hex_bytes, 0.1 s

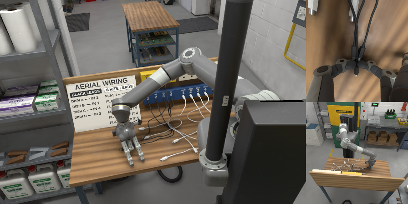R -181 937 861, 0 100 0, 49 0 -87, 3, tips 0 -15 158, 30 125 157, 0 11 161, -30 125 157. Base. Camera 944, -3 59 80, 100 4 0

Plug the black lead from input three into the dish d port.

800800800800800800FFF8008257DF8007D38278007C57D28007E7813800800800
